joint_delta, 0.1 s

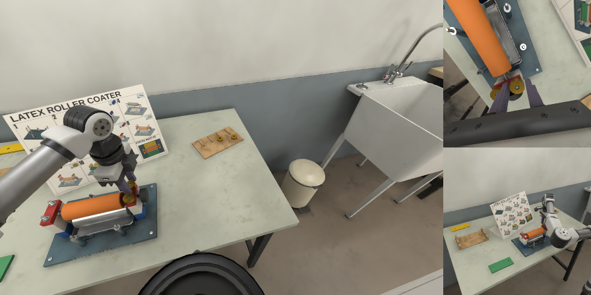R joints -86 94 77 123 80 99 64, 601 164 135, 0 1 -100, 98 -21 0, 33. Torso joints 607. Base. Head -15 45. Camera 248 -22 581, 68 -19 -71, -27 -96 0

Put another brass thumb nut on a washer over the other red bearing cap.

R499507498499494498503500 B500500500
